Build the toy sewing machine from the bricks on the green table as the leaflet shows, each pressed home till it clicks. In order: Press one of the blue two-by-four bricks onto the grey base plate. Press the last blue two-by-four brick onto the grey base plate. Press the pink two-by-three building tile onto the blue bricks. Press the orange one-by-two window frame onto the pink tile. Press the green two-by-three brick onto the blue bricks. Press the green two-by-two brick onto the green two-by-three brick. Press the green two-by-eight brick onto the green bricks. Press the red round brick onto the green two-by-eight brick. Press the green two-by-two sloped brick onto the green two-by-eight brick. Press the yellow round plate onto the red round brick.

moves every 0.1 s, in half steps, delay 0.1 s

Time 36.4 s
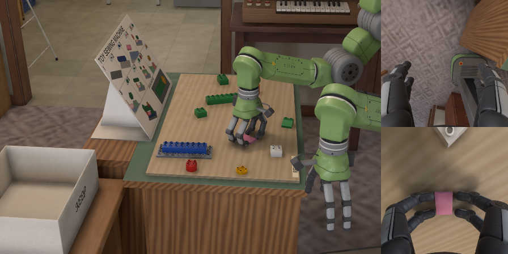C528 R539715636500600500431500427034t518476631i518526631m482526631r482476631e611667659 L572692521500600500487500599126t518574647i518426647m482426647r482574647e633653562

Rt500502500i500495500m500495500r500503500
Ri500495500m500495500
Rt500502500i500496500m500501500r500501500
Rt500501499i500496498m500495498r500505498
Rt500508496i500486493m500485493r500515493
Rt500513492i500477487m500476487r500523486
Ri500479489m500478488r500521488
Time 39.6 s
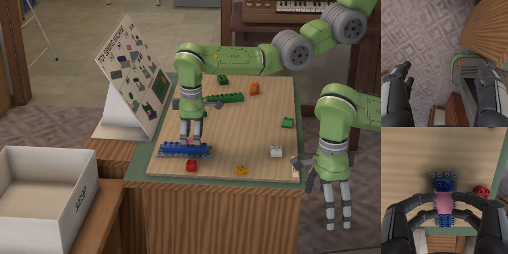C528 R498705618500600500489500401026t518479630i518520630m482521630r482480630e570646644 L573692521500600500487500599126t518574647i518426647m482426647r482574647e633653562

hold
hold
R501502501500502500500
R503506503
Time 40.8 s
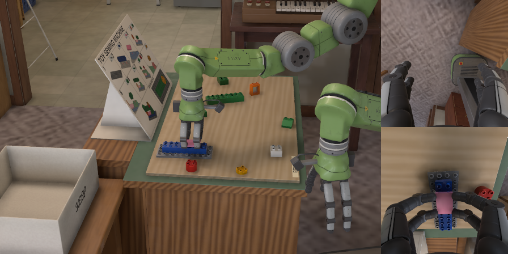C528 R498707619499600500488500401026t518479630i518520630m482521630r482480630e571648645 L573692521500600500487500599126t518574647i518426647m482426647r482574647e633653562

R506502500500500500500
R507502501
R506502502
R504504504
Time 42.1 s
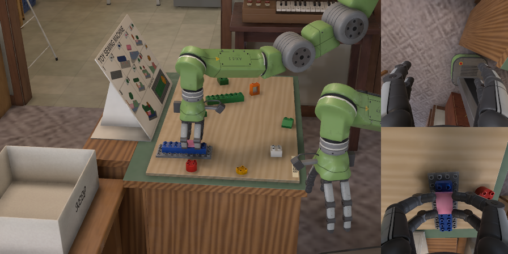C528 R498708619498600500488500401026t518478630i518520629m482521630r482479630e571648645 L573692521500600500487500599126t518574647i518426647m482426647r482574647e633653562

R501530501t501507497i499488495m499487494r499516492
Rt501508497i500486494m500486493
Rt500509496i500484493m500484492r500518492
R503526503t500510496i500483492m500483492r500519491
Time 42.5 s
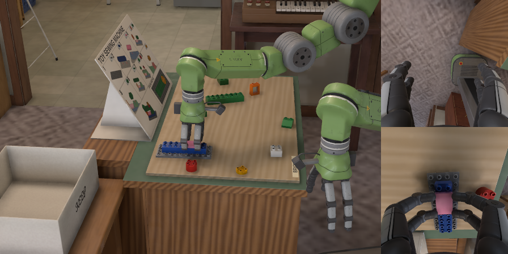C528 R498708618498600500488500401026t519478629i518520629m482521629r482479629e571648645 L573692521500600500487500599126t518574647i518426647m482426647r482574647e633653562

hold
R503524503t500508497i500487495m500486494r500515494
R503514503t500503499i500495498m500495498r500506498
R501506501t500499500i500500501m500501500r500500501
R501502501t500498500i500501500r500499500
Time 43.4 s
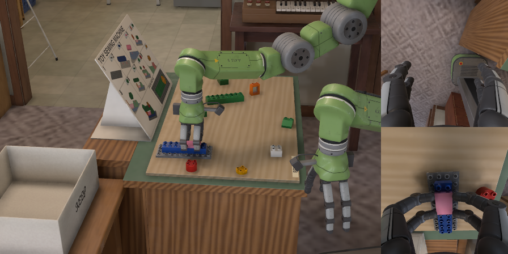C528 R498709618499600500488500401030t518476629i518522629m482523629r482477629e571648645 L572692521500600500487500599126t518574647i518426647m482426647r482574647e633653562

Rt500493503i500509503r500492503
R501496501i500506502m500506502r500495502
R501490501
R501480501
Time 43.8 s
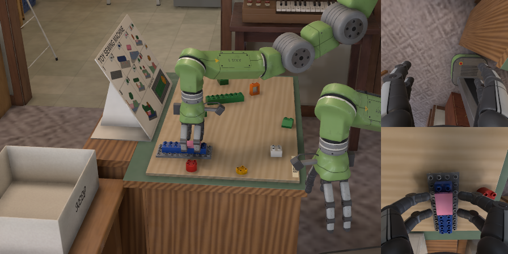C528 R498708618499600500488500401049t518467632i518532632m482532631r482468632e571648645 L572692521500600500487500599126t518574647i518426647m482426647r482574647e633653562

R501470501
R501462501
R501464501
R503474503500500497500
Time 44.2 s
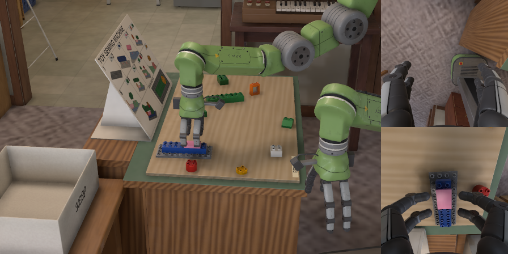C528 R498703618499600500487500401050t518467632i518533632m482533632r482467632e571647645 L572692521500600500487500599126t518574647i518426647m482426647r482574647e633653562

R503488503
hold
hold
hold
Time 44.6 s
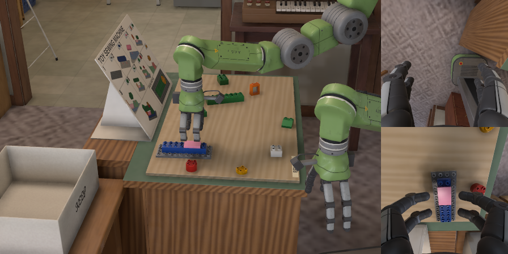C528 R498700619500600500487500401050t518467632i518533632m482533632r482467632e570645645 L572692521500600500487500599126t518574647i518426647m482426647r482574647e633653562

Rt500499502i500502502m500502502r500498502
Rt500491508i500511509m500511509r500489509
Rt500477514i500525514m500525514r500474514
Rt500467513i500533513m500532513r500467513
Rt500471506i500529506m500528506r500472506
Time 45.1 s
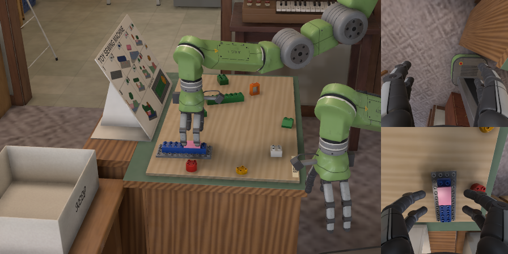C528 R498700619500600500487500401095t518445646i518557646m482557646r482443646e570645645 L572692521500600500487500599126t518574647i518426647m482426647r482574647e633653562

Rt500482501i500517501m500517501r500483501
Rt500492499r500493499
Ri500502500
Rm500501500
R505498507t500510500i500494500m500494500r500505500
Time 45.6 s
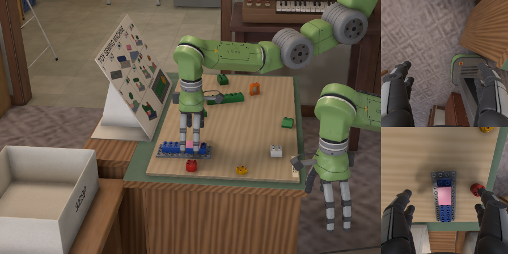C528 R498700619500600500487500401126t519427647i518574646m482574647r482426647e570645645 L572692521500600500487500599126t518574647i518426647m482426647r482574647e633653562

R512498519t500513500i500488500m500488500r500511500
R524496540500504500500i500488500r500512500
R535496563500510500500t500507500i500489500m500489500r500511500
R543494581500518500500t500505500i500489500m500489500r500511500
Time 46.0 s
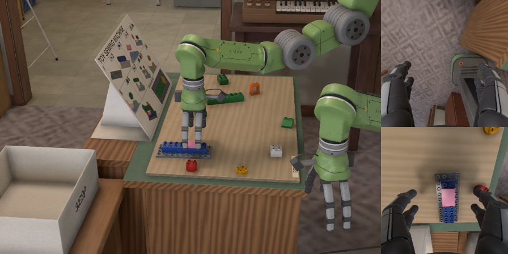C528 R500700622500600500487500401109t519438647i518563647m482563647r482436647e573647647 L572692521500600500487500599126t518574647i518426647m482426647r482574647e633653562

R549494592500524500500t500505500i500489500m500489500r500511500
R553494597500530500500t500505500i500489500m500489500r500511500
R553494597501534499500t500506500i500489500m500489500r500511500
R553494597501536499500t500507500i500489500m500489500r500511500
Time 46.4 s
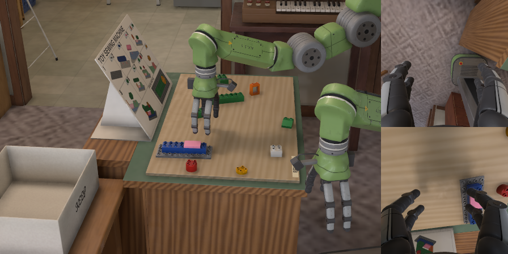C528 R510698642499600499468499405087t519446647i518549647m482549647r482450647e586654658 L572692521500600500487500599126t518574647i518426647m482426647r482574647e633653562

R553494597501536499500t500508500i500488500m500489500r500511500
R553496597501534499500t500508500i500488500m500488500r500512500
R554494599501534499500t500509500i500488500m500488500r500512500
R554494599501534499500t500509500i500495500m500489500r500511500
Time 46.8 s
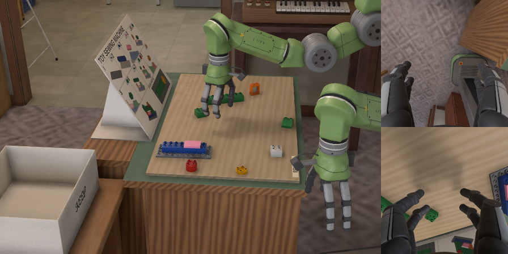C528 R519697660499600500449499414067t518454647i518537647m482538647r482462647e594656663 L572692521500600500487500599126t518574647i518426647m482426647r482574647e633653562

R553494597501536499500t500510500i500495500m500494500r500505500
R553496597501536499500t500512500i500496500m500496500r500504500
R553494597501534499500t500503499i500493499m500494499r500507499
R553494597501534499500t500512497i500479494m500480494r500520494
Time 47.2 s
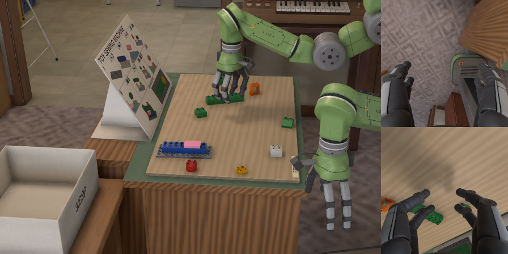C528 R530696680499600500429499429048t518466647i518530647m482528647r482471647e603657668 L572692521500600500487500599126t518574647i518426647m482426647r482574647e633653562

R553494597501534499500t500504500i500499500m500500499r500500499
R553494597501534499500t500510499i500492498m500493498r500507498
R553494597501532499500t500499502i500510503m500511503r500490503
R551496593501528499500t500498501m500507502r500493502
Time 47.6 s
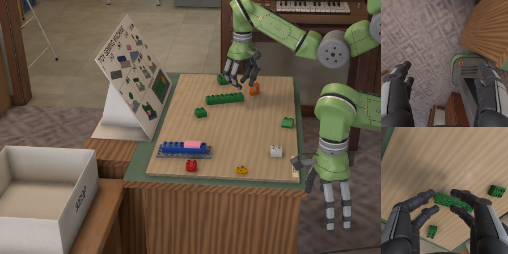C528 R540695699499600500414499448030t518475646i518521645m482520645r482479645e608657672 L572692521500600500487500599126t518574647i518426647m482426647r482574647e633653562

R548500585501520499500
R538506566501512499500
R525512544
R513512522
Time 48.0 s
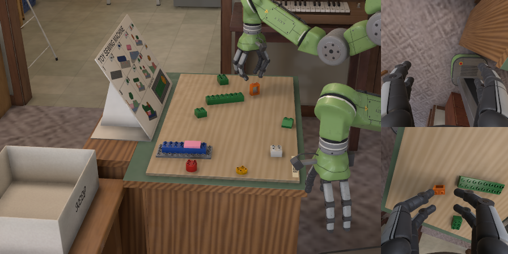C528 R550696718500600499407500462038t518473647i518527647m482527647r482473647e610657676 L572692521500600500487500599126t518574647i518426647m482426647r482574647e633653562

R505506510
hold
hold
hold
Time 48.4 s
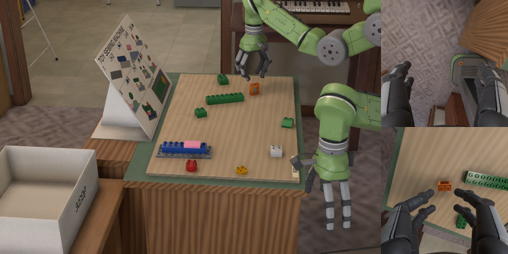C528 R551697720500600500407500462038t518473647i518527647m482527647r482473647e610658677 L572692521500600500487500599126t518574647i518426647m482426647r482574647e633653562

hold
R501510499
R501522496
R503536497
R501542499
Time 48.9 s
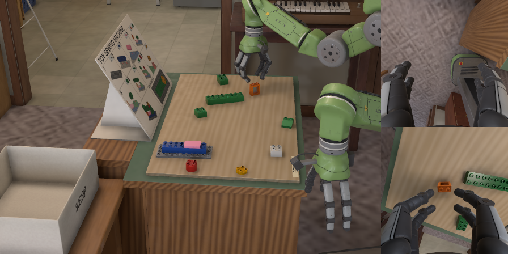C528 R551699720500600500407500462038t518473647i518527647m482527647r482473647e610659676 L572692521500600500487500599126t518574647i518426647m482426647r482574647e633653562

R503538500
R501526499
R501512501
hold
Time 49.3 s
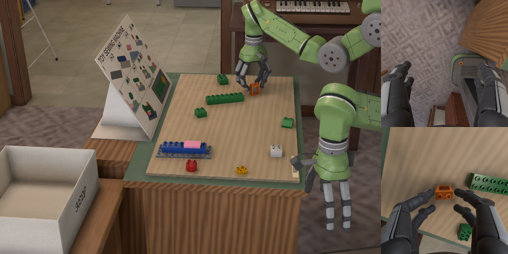C528 R551707719500600500407500462038t518473647i518527647m482527647r482473647e611663676 L572692521500600500487500599126t518574647i518426647m482426647r482574647e633653562

hold
hold
R501500499t500507500i500494500m500494500r500506500
R503502497t500512500i500488500m500489500r500511500
Rt500513500i500487500m500488500r500512500
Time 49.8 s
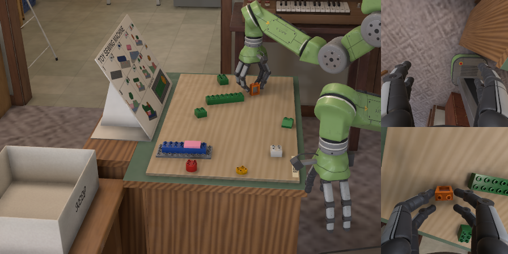C528 R551707719500600500407500462033t518476647i518525647m482525647r482475647e611664676 L572692521500600500487500599126t518574647i518426647m482426647r482574647e633653562

Rt500502499i500497499m500497499r500503499
Rt500512494i500482492m500487494r500513494
Rt500523488i500466482m500474485r500526485
Rt500531484i500457475m500466479r500534479
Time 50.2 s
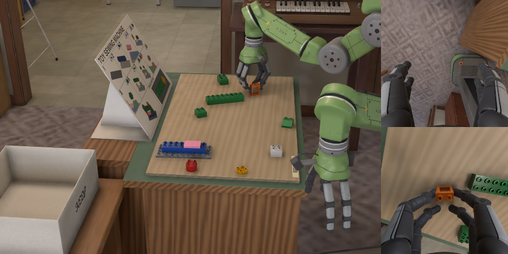C528 R551708719500600500407500462026t518479647i518522647m482512644r482488644e611664675 L572692521500600500487500599126t518574647i518426647m482426647r482574647e633653562

Ri500459476m500476485r500524485
Rt500531484i500457475m500476486r500524486
R501484499
R497468492
R485456468500496500500
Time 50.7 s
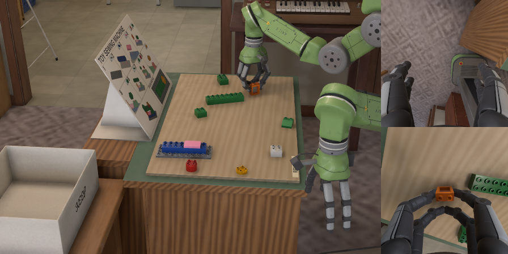C528 R551707719500600500407500462025t518481646i518521646m482505640r482495640e611663675 L572692521500600500487500599126t518574647i518426647m482426647r482574647e633653562

R474456445500490500500
R464468420500480500500
R455480406499472501500e493480481 Le500502500
R453490399497468500500
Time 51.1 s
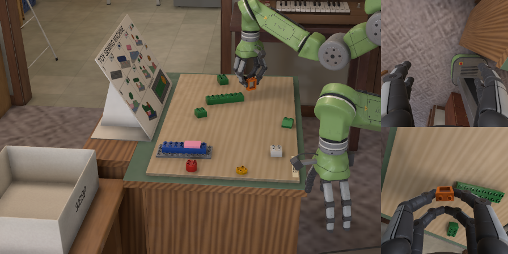C528 R545699706500600501412500453025t518481646i518521646m482505641r482495641e610659672 L572692521500600500487500599126t518574647i518426647m482426647r482574647e633653562

R453494399499466501500
R453496399500464500500
R452494401499464501500
R452494401497464500500
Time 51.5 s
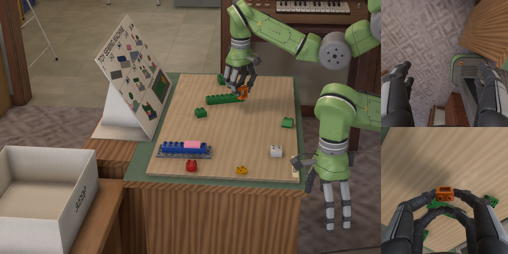C528 R535697686500600501426501433025t518481646i518521646m482505641r482495641e605657669 L572692521500600500487500599126t518574647i518426647m482426647r482574647e633653562

R453494399499464501500
R453494399499464501500
R451494398499466501500
R452492401499466501500
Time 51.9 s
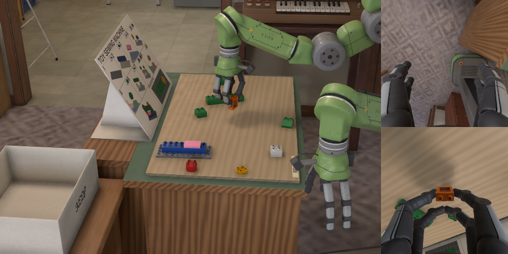C528 R526697667500600501442501418025t518481646i518521646m482505641r482495641e600656665 L572692521500600500487500599126t518574647i518426647m482426647r482574647e633653562

R452494401499464501500
R452494401499464501500
R452494401497466500500
R452492401499466501500
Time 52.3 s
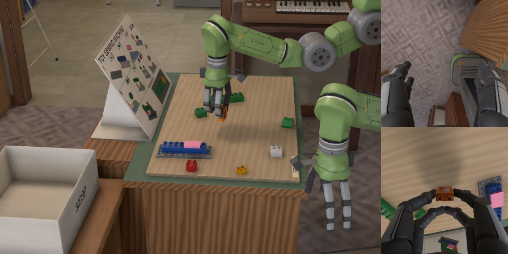C528 R514696644500600501467501406025t518481646i518521646m482505641r482495641e586652656 L572692521500600500487500599126t518574647i518426647m482426647r482574647e633653562

R452494401499468501500
R455498409499474501500
R461504420499484501500
R473510444497492503500
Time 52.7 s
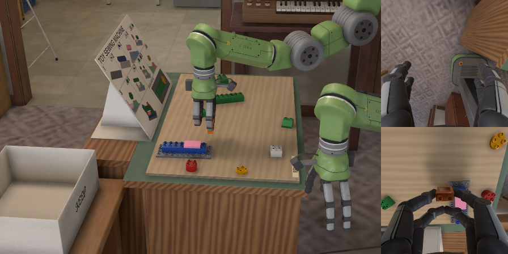C528 R506695626501600501486501401025t518481646i518521646m482505641r482495641e577649649 L572692521500600500487500599126t518574647i518426647m482426647r482574647e633653562

R483514468
R492512491
hold
hold
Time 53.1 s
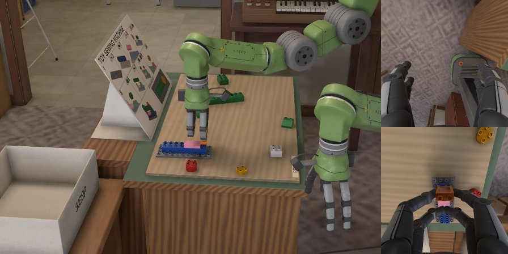C528 R502698617500600501489501401025t518481646i518521646m482505641r482495641e573647644 L572692521500600500487500599126t518574647i518426647m482426647r482574647e633653562

R503498503
hold
hold
R502504504
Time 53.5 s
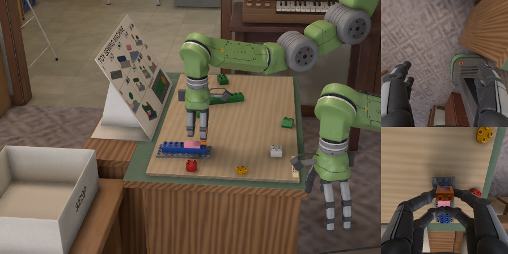C528 R502698618500600500489500401025t518481646i518521646m482505641r482495641e573647645 L572692521500600500487500599126t518574647i518426647m482426647r482574647e633653562

R502508507
R502510507
R500508506
R500506503
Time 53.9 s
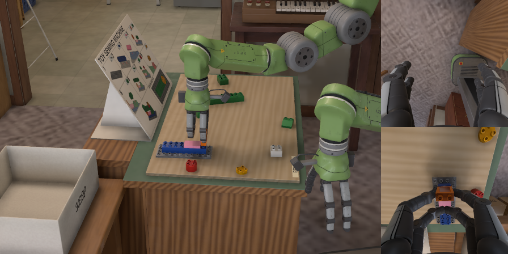C528 R502699618500600500489500401025t518481646i518521646m482505641r482495641e574648645 L572692521500600500487500599126t518574647i518426647m482426647r482574647e633653562

R500504500
hold
R501500499
R501500499
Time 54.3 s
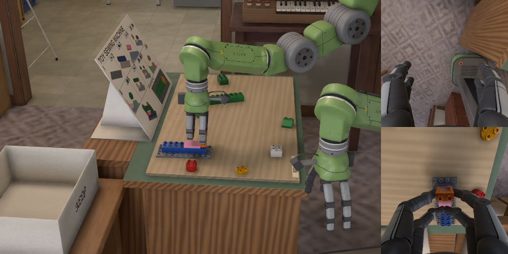C528 R501701618500600500489500401025t518481646i518521646m482505641r482495641e574648645 L572692521500600500487500599126t518574647i518426647m482426647r482574647e633653562

hold
R504500501
R506500502
R504500504
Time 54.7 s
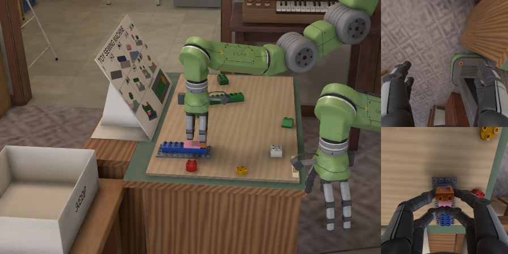C528 R501701618500600500489500401025t519481646i518521646m482505641r482495641e573648645 L572692521500600500487500599126t518574647i518426647m482426647r482574647e633653562

R503500505
R500500506
hold
hold
